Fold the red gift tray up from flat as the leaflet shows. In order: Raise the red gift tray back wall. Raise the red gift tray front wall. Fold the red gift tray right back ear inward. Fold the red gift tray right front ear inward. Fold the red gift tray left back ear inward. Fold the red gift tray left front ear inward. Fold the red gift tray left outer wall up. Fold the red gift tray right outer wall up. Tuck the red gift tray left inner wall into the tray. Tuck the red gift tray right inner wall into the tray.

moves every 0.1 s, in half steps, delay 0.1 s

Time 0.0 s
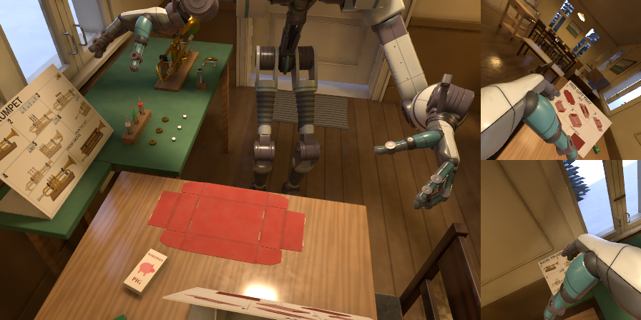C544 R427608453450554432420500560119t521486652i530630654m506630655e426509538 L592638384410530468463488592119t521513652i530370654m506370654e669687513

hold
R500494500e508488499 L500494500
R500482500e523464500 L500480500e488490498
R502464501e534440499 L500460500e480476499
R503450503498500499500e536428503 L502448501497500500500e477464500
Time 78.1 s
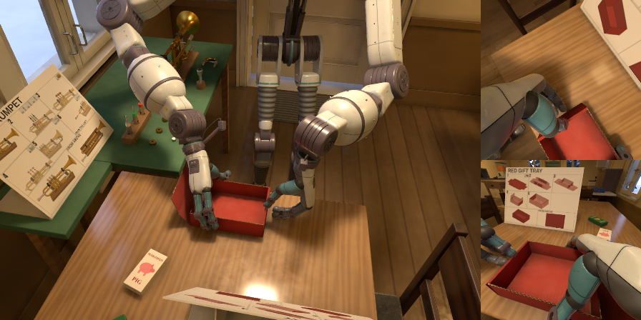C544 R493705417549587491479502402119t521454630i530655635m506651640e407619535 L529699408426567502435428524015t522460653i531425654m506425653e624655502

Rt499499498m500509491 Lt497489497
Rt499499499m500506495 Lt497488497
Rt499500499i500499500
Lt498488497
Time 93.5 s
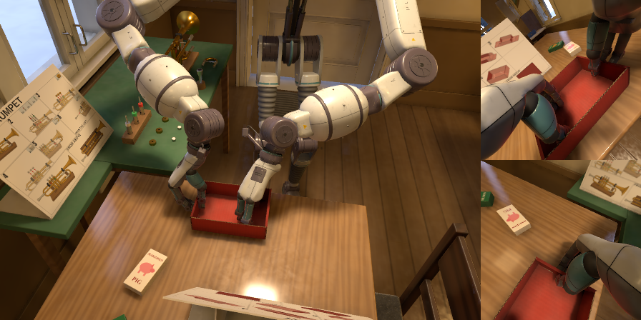C544 R476707416539587471409541502005t521548651i529572654m506574653e413614518 L513708413499600500545500589050t521478653i530407655m506406654e629635482

hold
hold
R496498499499502502500t502516494i500488496m500494498
R497496500497504513500t500502500i500499500m500499500
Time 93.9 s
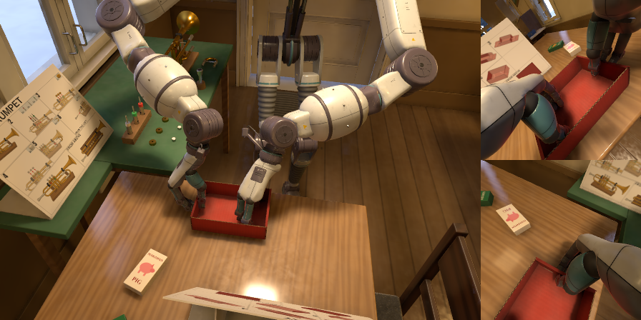C544 R475707416538588471409541503005t521548651i529572654m506574653e414614517 L513708413500600501545500589050t521477653i530407654m506406654e629635482

R498494499497504513500t500499500i500501500m500501500 L503528503498498499500
R501494498500502510500t500499500m500502500 Lt503497500
R500494500t500499500i500501500m500502500 Li499498501
R497492500501500496500i500501500
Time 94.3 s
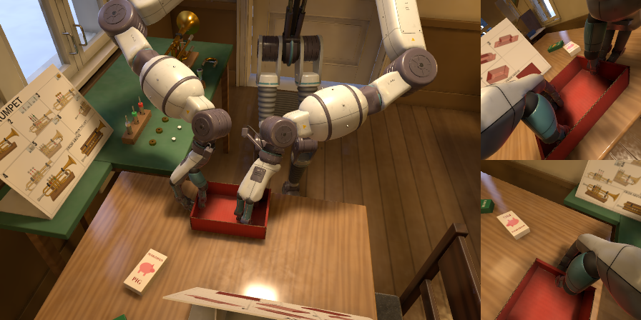C544 R475706416528591469405531504008t521546652i529574654m506574653e415616515 L512708413500600500545500589050t522477653i530406654m506406654e629635482

R493478499501498486500i500501500e476474514
R491464498502494478500t500500499e467462522
R488462496503492471500i500499500
R485470496505492465500i500499500
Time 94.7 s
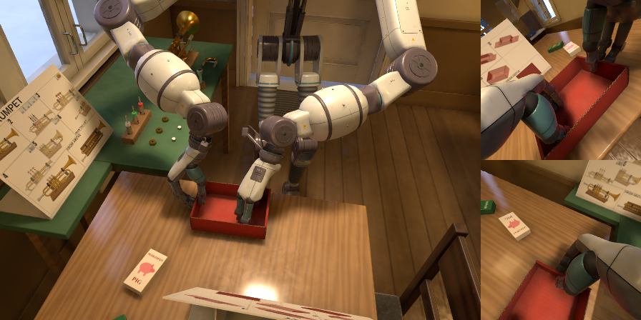C544 R475700417538587470409541502010t521545652i529575654m506575654e410610519 L512708413500600500545500589050t521477653i530407655m506406654e629635482

R477490497507492462500
R473508499507490462500t500497501i500501500
R478528498506492464500t500495502i501502501m500501501 Lt504498500
R485536496504494470500t500495502i501503501 Li500499500
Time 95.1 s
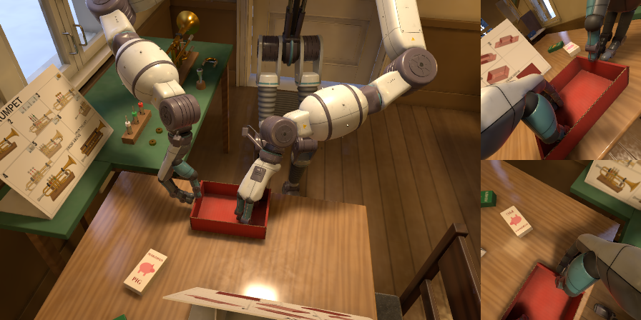C544 R472697417561576477422562499010t521544651i529574654m506575654e405606526 L512708413499600500545500589050t521477653i530407655m506406654e629635482

R494530498502496481500t500496501
R498522499m500501500
R504518498501500498500t500502500 Lt504499500
hold
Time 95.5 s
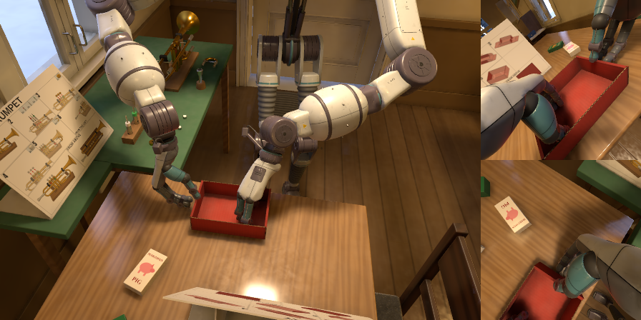C544 R470700417570568478430571498020t521536653i530577655m506577654e405606527 L512708413500600500545500589050t521477653i530406655m506406654e629635482

R504508498500500503500t500502500i500502500m500502500
R506472499500502513500t500499499i500505500m500505500 Lt504499501
R504432498498502524500t500494499i500509500m500509500e491468492
R490402497492494529500t500489500i500511500m500511500e482452501
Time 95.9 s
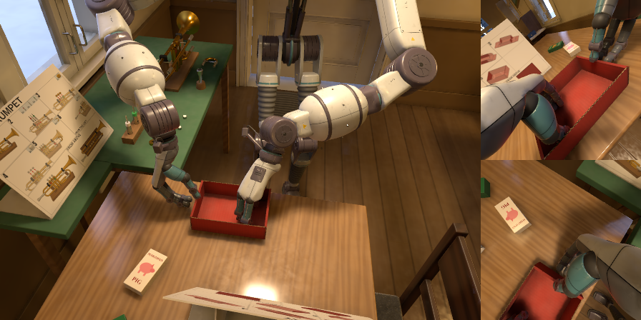C544 R471696417566571477427568499023t522537653i530580655m506580654e403603527 L512708413500600500545500589050t521477653i530407654m506406654e629635482

R473402499486484530500t500487500i500511500m500511500e476448514 L504522501i500499500
R463420501485478529500t500488500i500511500m500511500 L503484503
R463438498483476527500t500490500i500509500m500509500 L502440501
R465452495483476527500 L498400496t499500500i500501500e519462477
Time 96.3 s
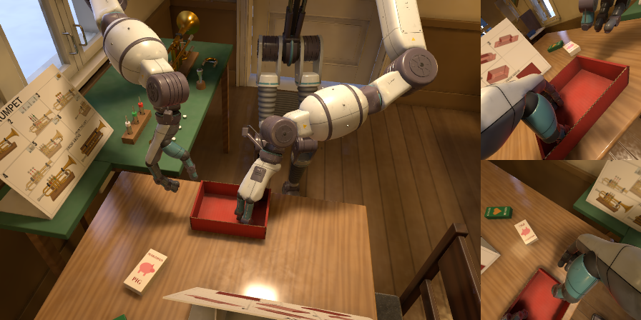C544 R464678417553582476415550484051t521522653i530594655m506594654e399594531 L513706414500600501545499589050t524476654i530406655m506406654e631634482

R467460494483476527500 L504388498499496502500t497501500e521456473
R471474492483476527500 L519396502492488507500e534472489
R472484487484478526500 L534404502484478513500e549492509
R485492490489486517500 L552424493480472515500e558508521
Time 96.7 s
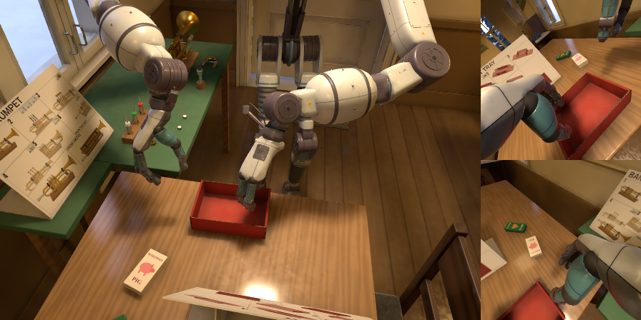C544 R458670415542587474412532466060t521518653i530598655m506598654e397590533 L514686413498600497542503591050t522476654i530406655m506406654e635628478

L564448487479470517500e559518529
L574468478477470515500e560524538
L583472470477470515500e560522540
L594482460477470515500e560520543
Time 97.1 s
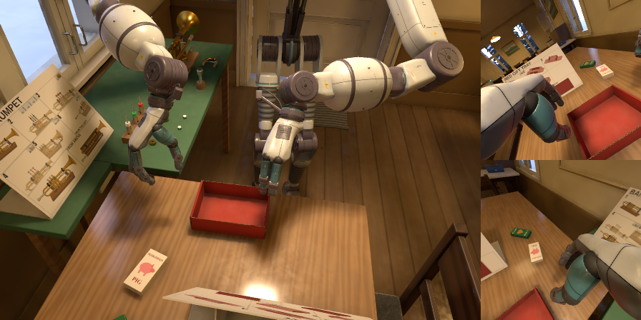C544 R456669414537589472412524459060t521518653i530598655m506598654e396590534 L528672409488597478518524595050t522477654i530407655m506406654e651631486

L593494457480472515500e555520544
L562500470485482509500e533514529
hold
hold
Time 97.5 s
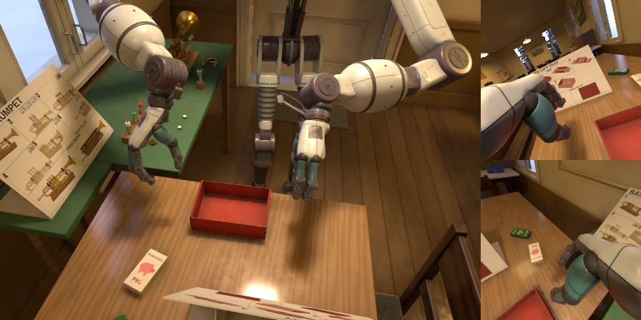C544 R456669414537589472412524459060t521518653i530598655m506598654e396590534 L543669401484592465501536593050t522477654i530407655m506406654e658634492

L498502499
hold
hold
L503504503
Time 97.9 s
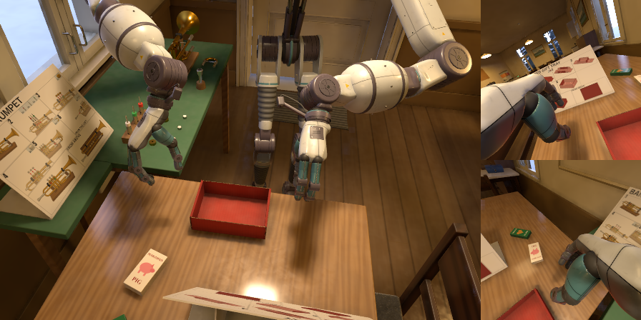C544 R455669414537588472412524460060t521518653i530598655m506598654e396590534 L543669401485592465501536593050t522477654i530407655m506406654e658634492

R502502504 L503504503
hold
R500502503 L500502503
hold
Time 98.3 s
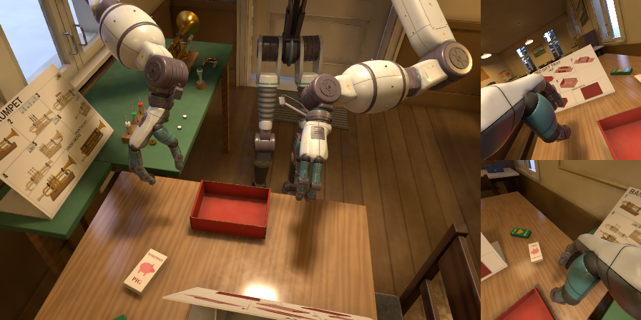C544 R456669415537589472412524460060t521518653i530598655m506598654e396590534 L543670401485592465501536593050t522477654i530407655m506406654e659634492

hold
hold
hold
hold
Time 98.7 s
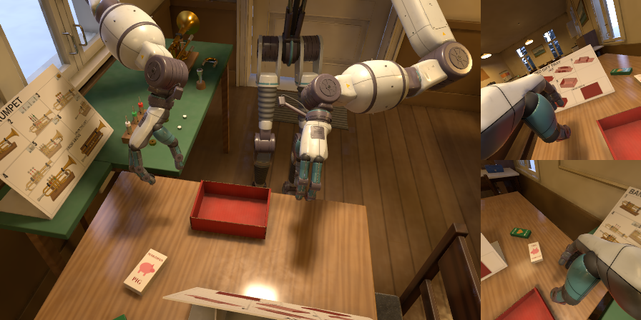C544 R456669415537589472412524460060t521518653i530598655m506598654e396590534 L543670402485592465501536593050t522477654i530407655m506406654e659634492

hold
hold
hold
hold
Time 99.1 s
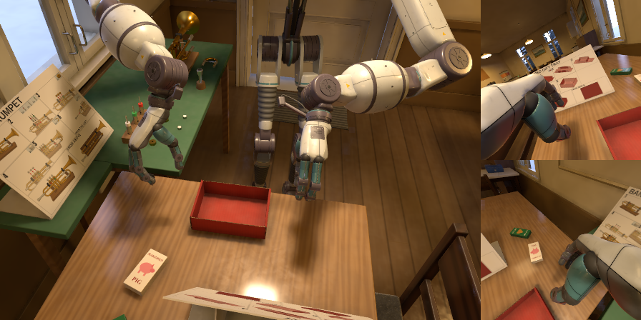C544 R456669415537589472412524460060t521518653i530598655m506598654e396590534 L543670402485592465501536593050t522477654i530407655m506406654e659634492

done
